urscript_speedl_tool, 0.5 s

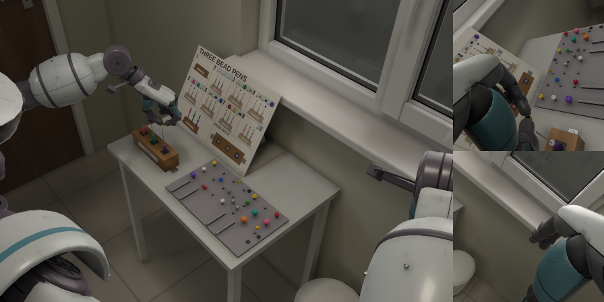R 345 647 507, -1 100 0, 64 1 77, 119, tips 21 -14 152, 30 130 154, 6 130 155. L -197 930 1160, 7 100 -1, -99 7 13, 0, tips 24 -44 133, 28 -71 135, 9 -55 80. Base. Camera 1823, 0 67 74, 100 0 0

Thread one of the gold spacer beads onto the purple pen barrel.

speedl(in_tool([0.000, 0.000, 0.000, 0.00, 0.00, 0.00]), a=5) # right
rq_move(0) # right
set_thumb([0.000, 0.000, 0.000]) # right
set_index([0.000, 0.000, 0.000]) # right
set_middle([0.000, 0.000, 0.000]) # right
speedl(in_tool([-0.008, 0.015, -0.004, 0.00, 0.00, 0.00]), a=5) # left
rq_move(255) # left
set_thumb([0.000, 0.000, 0.000]) # left
set_index([0.000, 0.000, 0.000]) # left
set_middle([0.000, 0.000, 0.000]) # left
set_base([0.000, 0.000, 0.000])
